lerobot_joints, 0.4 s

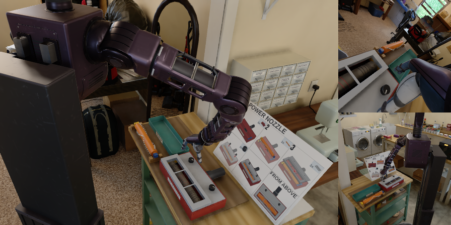R joints 36 69 -96 83 -25 19 66, 317 -313 107, 0 0 -100, 49 87 0, 81, tips 13 -10 103, 20 88 105, 5 90 105, -8 34 56, -18 33 50. Torso joints 933. Base. Camera -481 -496 854, 78 29 -56, 37 -93 4
{"j1.pos": 35.9, "j2.pos": 68.7, "j3.pos": -95.5, "j4.pos": 83.5, "j5.pos": -24.8, "j6.pos": 19.2, "j7.pos": 66.0, "grip.pos": 100, "thumb_x.pos": 12.6, "thumb_y.pos": -10.3, "thumb_z.pos": 103.3, "index_x.pos": 19.7, "index_y.pos": 87.9, "index_z.pos": 104.7, "middle_x.pos": 5.3, "middle_y.pos": 89.9, "middle_z.pos": 105.4, "ring_x.pos": -8.0, "ring_y.pos": 34.1, "ring_z.pos": 55.6, "little_x.pos": -17.7, "little_y.pos": 32.6, "little_z.pos": 50.4, "t1.pos": 932.9, "forward.pos": 0.0, "left.pos": 0.0, "turn_left.pos": 0.0}

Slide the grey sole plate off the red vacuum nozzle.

{"j1.pos": -3.0, "j2.pos": 68.5, "j3.pos": -54.4, "j4.pos": 98.5, "j5.pos": -8.9, "j6.pos": -14.8, "j7.pos": 70.4, "grip.pos": 100, "thumb_x.pos": 12.6, "thumb_y.pos": -10.2, "thumb_z.pos": 103.3, "index_x.pos": 19.8, "index_y.pos": 89.4, "index_z.pos": 104.2, "middle_x.pos": 5.3, "middle_y.pos": 90.0, "middle_z.pos": 105.4, "ring_x.pos": -8.1, "ring_y.pos": 34.0, "ring_z.pos": 55.0, "little_x.pos": -17.5, "little_y.pos": 32.6, "little_z.pos": 50.5, "t1.pos": 932.9, "forward.pos": 0.1, "left.pos": 0.0, "turn_left.pos": 0.0}
